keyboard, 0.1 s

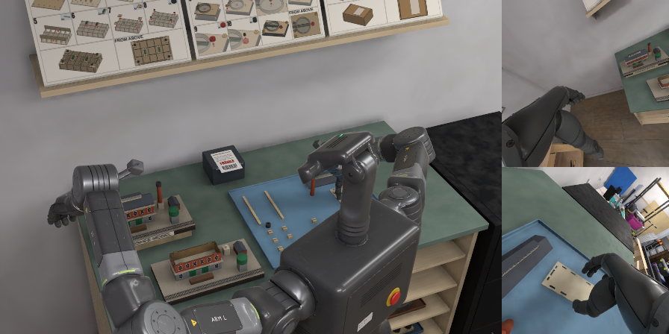R 344 1415 1734, 0 100 0, 91 0 41, 56, tips 15 11 124, 23 82 125, 7 82 125, -10 40 66, -21 39 59. L -334 953 1035, 0 100 0, 71 0 -71, 96, tips 15 12 123, 21 -106 124, 4 -106 125, -13 -107 122, -28 -104 102. Base. Camera 1454, 1 60 80, 100 -1 0

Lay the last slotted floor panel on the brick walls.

R> f5
